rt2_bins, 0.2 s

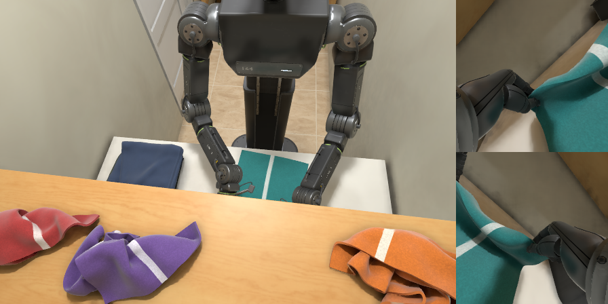R 561 -84 82, 45 0 -89, 89 0 45, 0, tips 14 46 103, 13 55 105, 5 38 53, -8 36 47, -18 35 43. L 604 125 64, 45 -5 -89, -89 9 -46, 0, tips 14 -34 104, 18 -45 106, 4 -42 106, -10 -38 102, -23 -39 92. Base. Camera 710 19 977, -45 -15 -88, -15 98 -9

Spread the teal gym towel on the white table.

0 119 129 118 128 119 124 255 128 128 128 128 128 128 128 128 128 128 128 128 128 128 128 125 128 125 127 119 128 255 128 128 128 128 128 128 128 128 128 128 128 128 128 128 128 128 128 128
